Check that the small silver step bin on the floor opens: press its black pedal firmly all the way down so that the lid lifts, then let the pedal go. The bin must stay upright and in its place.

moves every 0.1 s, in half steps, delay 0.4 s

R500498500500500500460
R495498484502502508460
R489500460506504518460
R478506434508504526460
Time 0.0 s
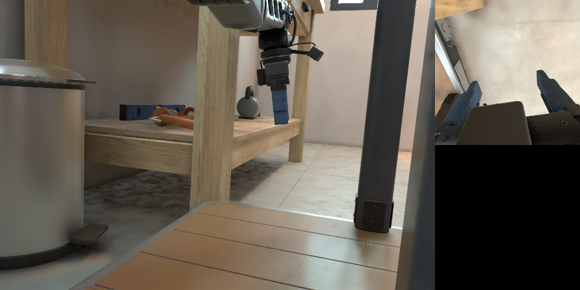C507 R538509461517599499521498598094e498453378

R469508414508504530460
R463510404506504531460
R456512403505506529460
R448514405506506527460
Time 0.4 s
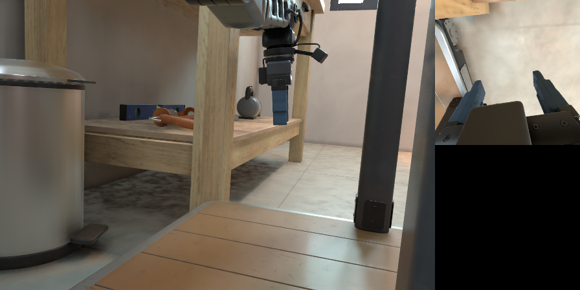C507 R536510455509600501523497597078e497454374

R439516410504504523460
R429520421505502520463e462490418
R420524433504502519500
R412528447502502515500
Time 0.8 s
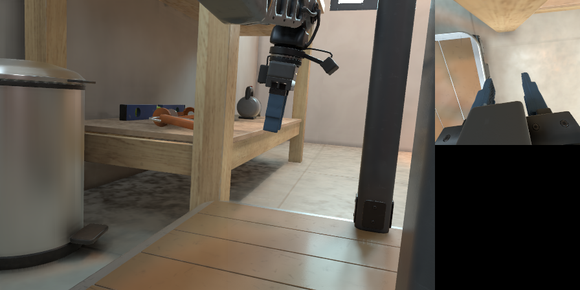C507 R526513432485599507528497596037e491456350

R403532464501502513500
R400536483502502511500e477488460
R401536500502502508500e481492479
R401538513501502506500e490498494
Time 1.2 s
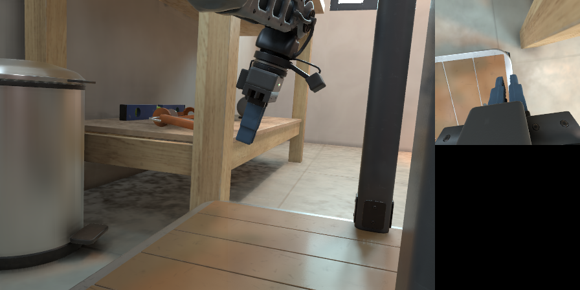C507 R511517419473596510529498596006e485454337

R406540524500500504500e498502508
R408540532500500504500e502506520
R411542538e505508529
R415544540501500502500e509510539
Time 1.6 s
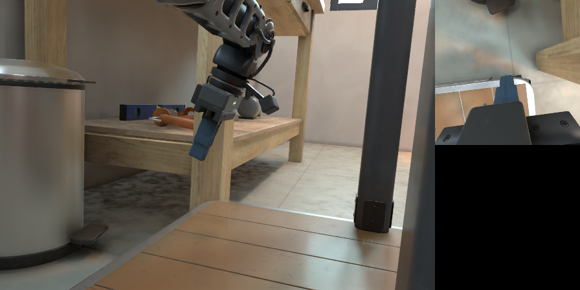C507 R489526416467594511531500595000e480451328

R418546542e511512547
R420552541e514512557
R422556540e515510565
R431556537
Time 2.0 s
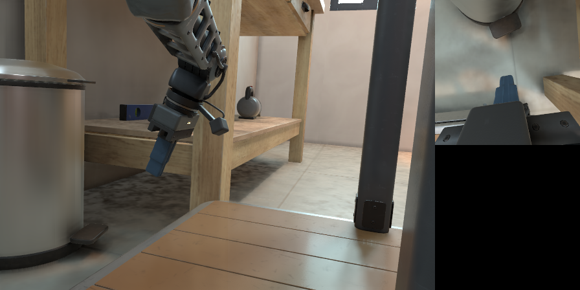C507 R469536423465593511531500595000e480453332

R444554530
R455546521
R467536515
R482522508
